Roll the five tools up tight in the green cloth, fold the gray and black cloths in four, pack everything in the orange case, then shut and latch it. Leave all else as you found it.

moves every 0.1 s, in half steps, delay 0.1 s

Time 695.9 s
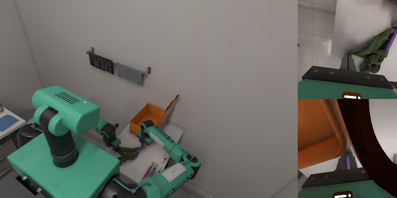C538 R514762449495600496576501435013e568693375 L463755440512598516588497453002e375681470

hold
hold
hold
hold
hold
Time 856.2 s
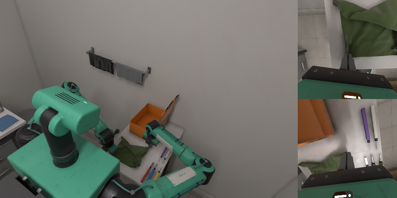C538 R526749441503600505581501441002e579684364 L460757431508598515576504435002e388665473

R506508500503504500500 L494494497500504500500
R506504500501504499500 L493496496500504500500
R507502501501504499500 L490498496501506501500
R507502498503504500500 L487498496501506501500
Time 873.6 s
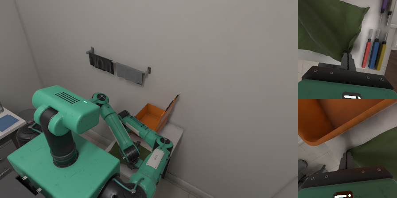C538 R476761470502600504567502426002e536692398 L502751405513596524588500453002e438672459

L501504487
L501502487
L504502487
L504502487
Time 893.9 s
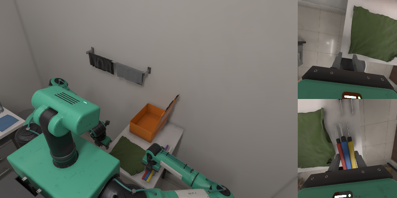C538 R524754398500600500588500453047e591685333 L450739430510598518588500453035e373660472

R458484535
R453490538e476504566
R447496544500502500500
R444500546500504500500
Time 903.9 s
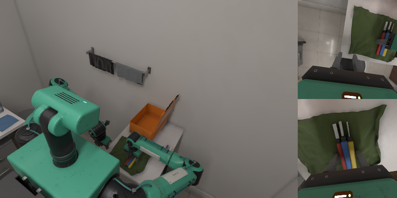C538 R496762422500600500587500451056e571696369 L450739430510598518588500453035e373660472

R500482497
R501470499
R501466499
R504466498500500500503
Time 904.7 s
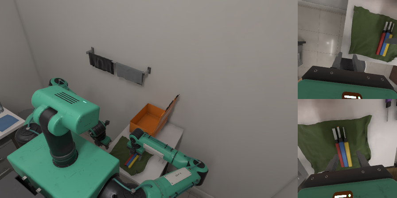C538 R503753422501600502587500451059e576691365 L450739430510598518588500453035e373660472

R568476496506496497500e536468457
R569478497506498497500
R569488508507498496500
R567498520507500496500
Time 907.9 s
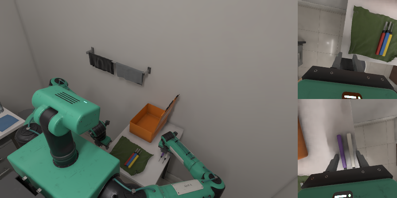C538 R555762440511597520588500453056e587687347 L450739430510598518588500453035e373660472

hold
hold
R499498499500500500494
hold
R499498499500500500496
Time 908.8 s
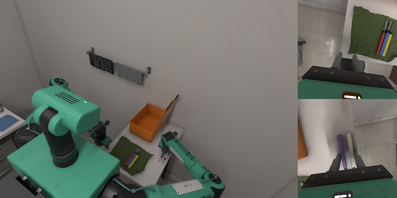C538 R555762440511597520588500453042e587687347 L450739430510598518588500453035e373660472

hold
R500498497500500500494
hold
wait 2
R499498499500500500494
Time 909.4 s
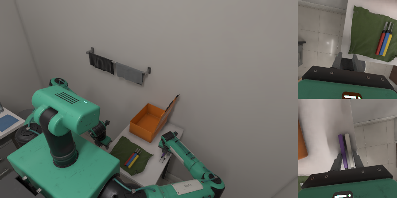C538 R555762440511597520588500453036e587687347 L450739430510598518588500453035e373660472

hold
R499498499501500499497
hold
R499498499500500500494
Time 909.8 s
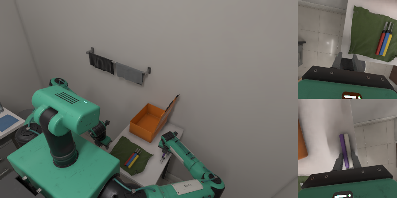C538 R555762440511597520588500453027e587687347 L450739430510598518588500453035e373660472

hold
hold
R499498499500500500494
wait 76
R498484496e503488503
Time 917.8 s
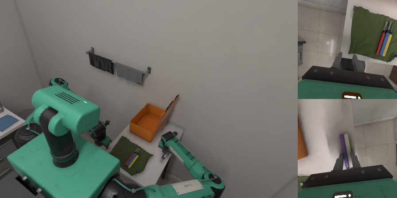C538 R555762440511597520588500453025e587687347 L450739430510598518588500453035e373660472

R497470494
R496462496
R491464492499498501500
R480464481500490500500
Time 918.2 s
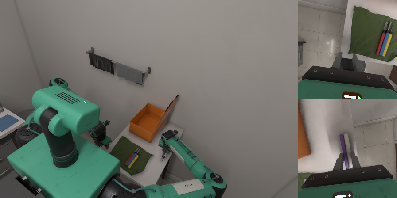C538 R555757440511597520588500453025e588684346 L450739430510598518588500453035e373660472

R467464468500482500500
R461464463500478500500
R461468463500476500500
R468478472500472500500
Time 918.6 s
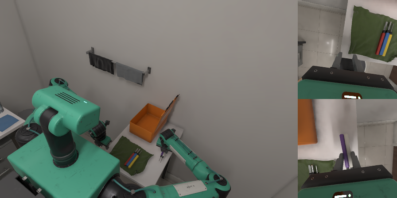C538 R549750434508597521593500464025e590681343 L450739430510598518588500453035e373660472

R476488485500468500500e504488496
R480494489500466500500e501488501
R479496488500466500500
R479496488500466500500
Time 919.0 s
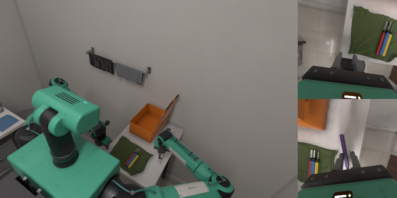C538 R543747430503597523599500486025e591679340 L450739430510598518588500453035e373660472

R479494488500466500500
R479494488500466500500
R479494488500468500500
R477494489500468500500
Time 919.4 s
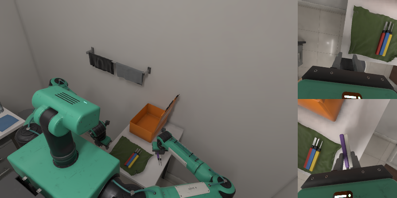C538 R538746427497597523599500513025e592678339 L450739430510598518588500453035e373660472

R477494489500466500500
R479494488500466500500
R479494488500466500500
R480496492499466499500e499492510
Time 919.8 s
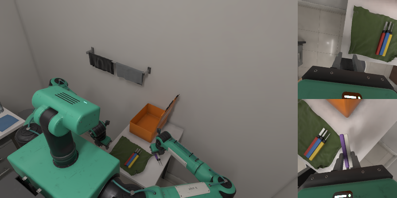C538 R534745425491597521593500537025e592678339 L450739430510598518588500453035e373660472

R480498495499464499500e497492514
R479500496500464500500e497498511
R479498496500466500500e497500511
R479498496500466500500e497500511
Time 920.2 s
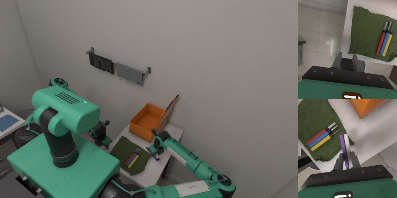C538 R529745424486597518579500561025e592676341 L450739430510598518588500453035e373660472

R479498496500464500500e496496516
R479498496500464500500e496496516
R479498496501464499500
R480498495500466500500
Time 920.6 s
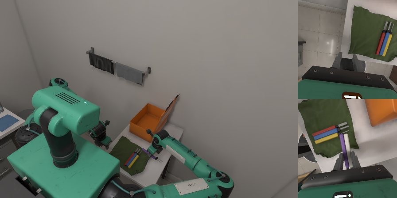C538 R525745424482597513560500580025e591676344 L450739430510598518588500453035e373660472

R480498495500466500500
R480498498500464500500
R480498498500464500500
R480498495500466500500
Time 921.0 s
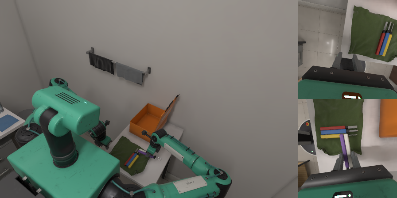C538 R521745423479597508535500594025e590676347 L450739430510598518588500453035e373660472

R480498495501466499500
R479500496500464500500
R479502496500462500500
R479502496500462500500
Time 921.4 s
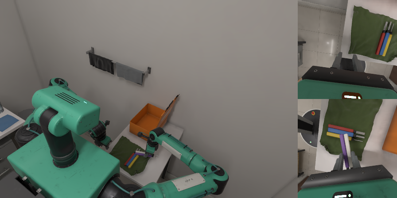C538 R516745422477597502509500600025e588676351 L450739430510598518588500453035e373660472

R479502496500464500500e488496527
R479502496500464500500
R479502496501462499500
R479502496501462499500
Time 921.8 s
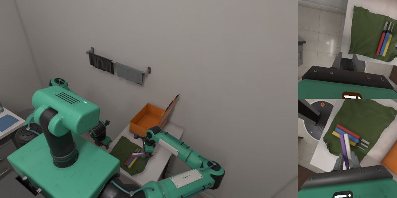C538 R512746422477597495480500598025e585676357 L450739430510598518588500453035e373660472

R479502496500462500500
R479502496500464500500
R479502496500464500500
R482500496500462500500
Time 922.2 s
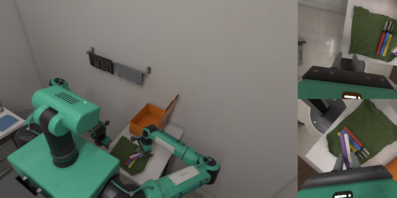C538 R507747422480597490453500588025e582677362 L450739430510598518588500453035e373660472

R480502498500464500500
R483506498500470500500e484496526
R486510497500476500500e485500522
R486510497501480499500
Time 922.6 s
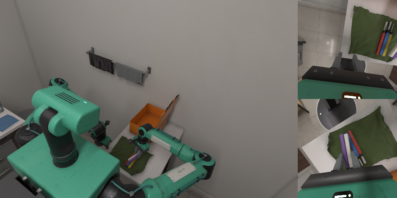C538 R503748421483597484431500572025e579677367 L450739430510598518588500453035e373660472

R486512497501480499500
R487510499500480500500
R487510499500480500500
R487512499500478500500
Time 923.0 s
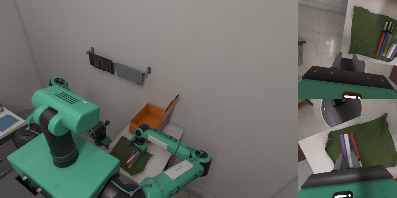C538 R500751421486597482420500561025e576678371 L450739430510598518588500453035e373660472

R489510497500480500500
R493506499500488500500
hold
R500498497
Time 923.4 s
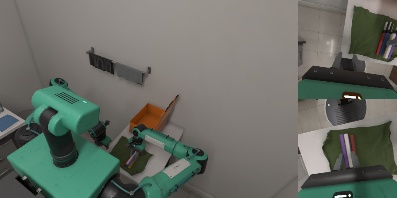C538 R498753421489597480413500549025e573679374 L450739430510598518588500453035e373660472

hold
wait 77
R500506497
R500512497
R500514497
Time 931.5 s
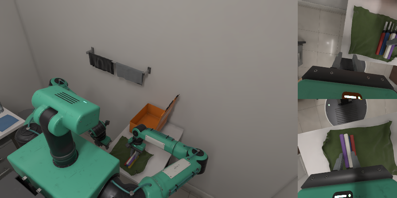C538 R498754421489597480413500549025e573680374 L450739430510598518588500453035e373660472

R501512499
R500508500
hold
hold
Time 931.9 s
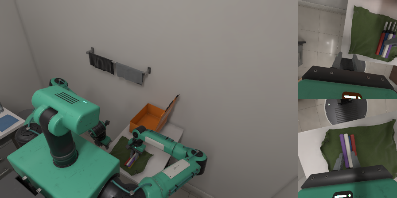C538 R498756421489597480413500549025e573681374 L450739430510598518588500453035e373660472

hold
hold
hold
R500498497
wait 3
R500502497501502499500
R500504497
R500504497
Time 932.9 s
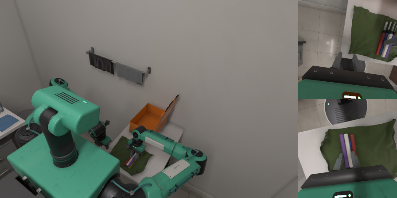C538 R498757421489598481413500550025e573681374 L450739430510598518588500453035e373660472

hold
R500498497
hold
hold
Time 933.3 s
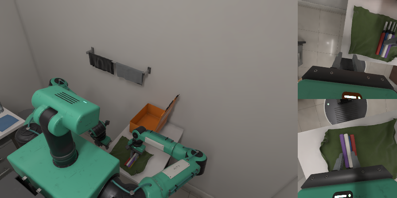C538 R498757421489597480413500550025e573682374 L450739430510598518588500453035e373660472

hold
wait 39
R500498500
R500498500501498501510
hold
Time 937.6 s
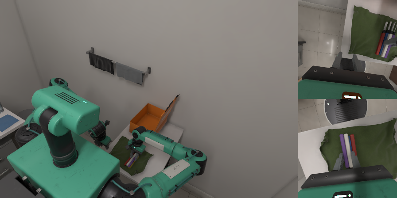C538 R498757421489598481413500550025e573681374 L450739430510598518588500453035e373660472

R500500497500500500508
hold
R499496499
R500480500
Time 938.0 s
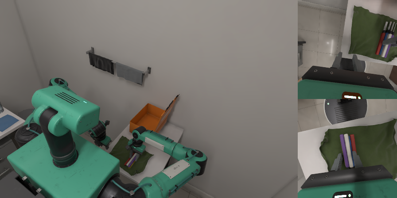C538 R498757421489598481413500549034e573682373 L450739430510598518588500453035e373660472

R503466500
R503460500
R501462499500502500500 L500498497
R507474498500516497500 L503498497
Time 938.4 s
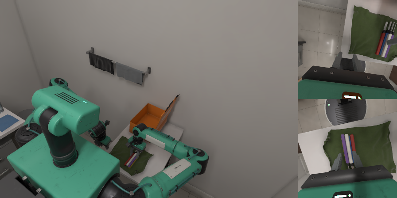C538 R499750422489598481413500549034e574679373 L450739430510598518588500453035e373660472

R514486500500530494500 L506498494
R518492498501536493500 L506498494
R518492498501536493500 L506498494
R518492498501538493500e511488488 L506498494
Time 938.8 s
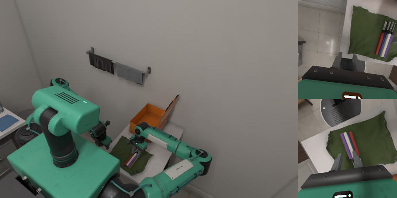C538 R502747422489598484426503568034e576677371 L451739429510598518588500453035e374660472

R518494498501538493500 L506498494
R518494498501536493500 L506498494
R517492500501536493500 L504498493
R517490500501538493500 L504498493
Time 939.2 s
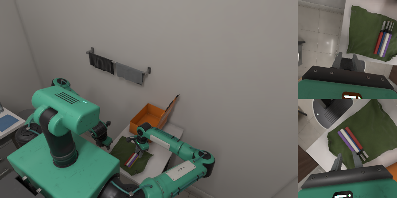C538 R506746422490599488449506586034e579675368 L452738428510598518588500453035e376660472

R518492498501538493500 L506500494
R518492498501536493500 L504500496
R517492500501536493500 L504498496
R516492498501538493500 L506498494
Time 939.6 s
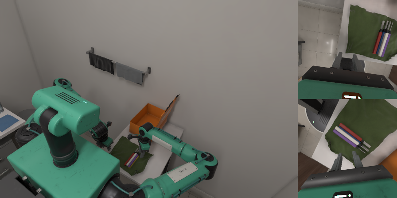C538 R510744422493599491476507597034e581674365 L453738428510598518588500453035e378661473

R516494498501538493500 L506498494
R516496501500536494500e504492496 L508498491
R514496503501534496500 L514500488
R511498503503532497500 L517500488
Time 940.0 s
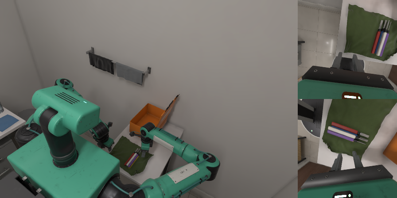C538 R514744423495600493505507600034e582673364 L455738426510598518588500453035e381661473

R510500501501532499500 L517498488
R511498503501534499500 L515498487
R511498503503534497500 L515498487
R510498504503534497500 L515498487
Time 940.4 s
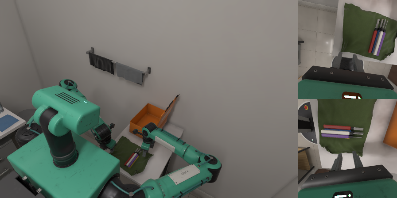C538 R516744424496600496530505595034e583673362 L459739424510598518588500453035e386662473

R510498504501534499500 L515498487
R511498503500534497500 L515498487
R511498503500532497500 L515498487
R511498503501532499500 L514500488
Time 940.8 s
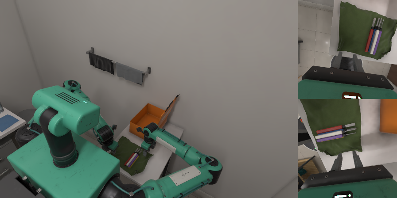C538 R519744425497600497554504584034e584674360 L463738421510598518588500453035e392662473

R511498503503534497500e501496499 L515500487
R510498504503534497500 L517498488
R510498504503534497500 L517498488
R511500503501534499500 L515498487
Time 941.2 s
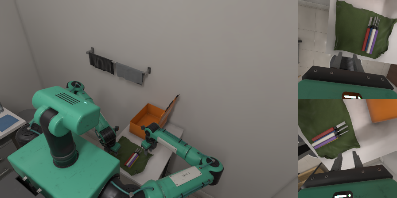C538 R521743426498600500574502568034e585674359 L467738419510598518588500453035e397663473

R511500503501534499500 L515500487
R509500505501534499500 L521502484
R506500506500534500500 L528502482
R503500506500534500500 L531502482e542502491
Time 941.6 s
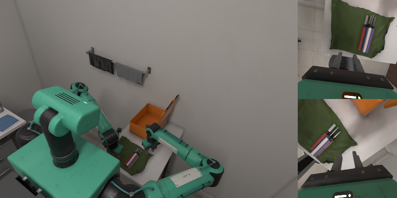C538 R524744427499600500589500546034e585675358 L471739416510598518588500453035e403664472

R504502504500536500500 L531502482e544498489
R503502503500536500500 L531504480e541506489
R503502503500534500500 L531504480
R503500506500534500500 L531502482
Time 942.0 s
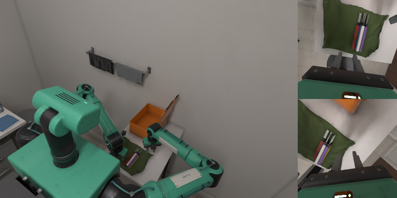C538 R525744428499600500598500520034e585676358 L479740412510598518588500453035e413665470

R503502506500536500500 L529504481
R504500507500536500500 L529504481
R503500506500534500500e497500506 L531504480
R502502504500534500500 L531502480
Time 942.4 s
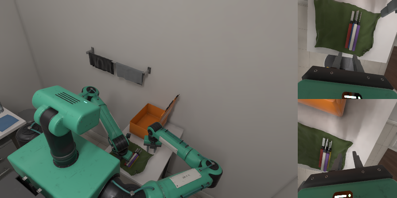C538 R526745430500600500600500493034e584678358 L486741408510598518588500453035e421667467

R503502506500536500500 L529502481
R503500506500536500500 L531504482
R503502506500534500500 L531504482
R503508503500522500500 L528508482
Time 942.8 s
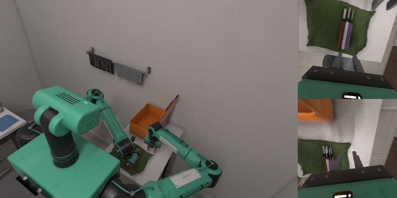C538 R527746431500600500594500466034e584678359 L493742404510598518588500453035e429669464

R500510500500512500500 L527514487
R499512501500508500500 L525516488
R497514503500508500500 L525514488
R499514501501508499500 L525514488
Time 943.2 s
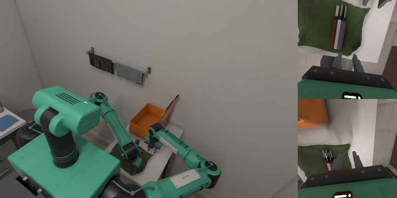C538 R528749432499600500590500457034e583680359 L499745401510598518588500453035e435671461

R499512501501506499500 L524514490
L513508493
L503502497
R496498499500500500500
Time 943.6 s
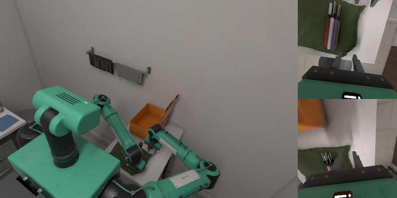C538 R528751432500600500588500453034e583682359 L504748400510598518588500453035e440673458

hold
R499498499
hold
R499504499500500500497 L497502500500500500497
R501516499 L497512503503500500500
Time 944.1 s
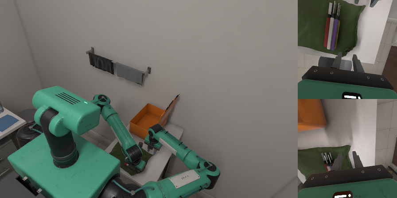C538 R528751432500600500588500453034e583682359 L504748400510598518588500453035e440673458

R503524497 L499518504503500500496
R503526497 L499518504
R500522497 L499516504
R499516499e496504504 L499516501
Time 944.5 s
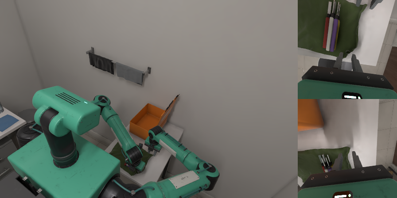C538 R529756432500600500588500453031e583684358 L504751401509598519588501453028e440675457

R497514500e495500509 L499516499
R497512500e496506504 L499516499
R497514500 L497516500
R499514499 L497516500
